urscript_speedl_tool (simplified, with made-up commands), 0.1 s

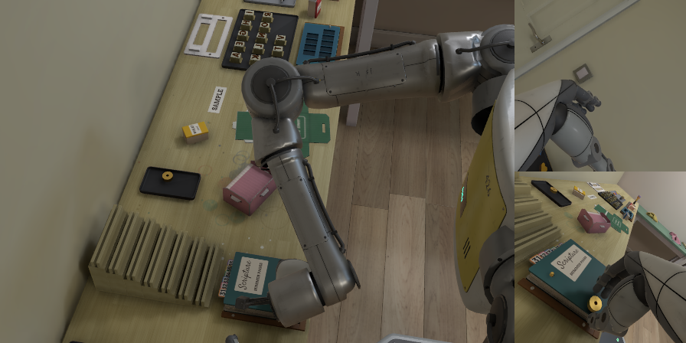R 67 1118 629, 0 100 0, 12 0 99, 33, tips 14 25 134, 26 75 136, 7 74 136, -11 43 71. L -67 806 351, -67 -12 73, 74 2 68, 104, tips 9 10 133, 25 -112 135, 6 -113 135, -11 -113 131. Base. Camera 1176, 1 76 65, 100 -1 0

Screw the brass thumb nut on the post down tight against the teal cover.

right: speedl(in_tool([-0.002, -0.004, 0.012, 0.05, -0.06, -1.03]), a=5)
right: rq_move(180)
right: set_thumb([0.000, 0.000, 0.000])
right: set_index([0.000, 0.000, 0.000])
right: set_middle([0.000, 0.000, 0.000])
right: set_ring([0.000, 0.000, 0.000])
left: speedl(in_tool([0.000, 0.000, 0.000, 0.00, 0.00, 0.00]), a=5)
left: rq_move(0)
left: set_thumb([0.000, 0.000, 0.000])
left: set_index([0.000, 0.000, 0.000])
left: set_middle([0.000, 0.000, 0.000])
left: set_ring([0.000, 0.000, 0.000])
set_base([0.000, 0.000, 0.00])
